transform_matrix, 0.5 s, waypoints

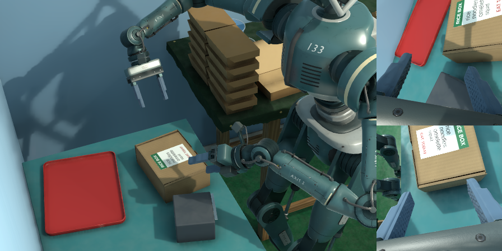R 443 -307 189, 1 61 -80, 100 -1 0, 70. L 450 18 176, 55 -67 -50, -67 1 -74, 70. Base. Camera 1029 1114 1349, -34 -69 -64, -88 47 -4
right matrix: 0.001 1.000 0.007 0.443 0.796 -0.005 0.606 -0.307 0.606 0.005 -0.796 0.189; gripper: 0.070
left matrix: -0.506 -0.668 0.546 0.450 -0.739 0.009 -0.674 0.018 0.445 -0.744 -0.498 0.176; gripper: 0.070
base: 0.000 0.000 0.000

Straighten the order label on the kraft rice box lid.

done
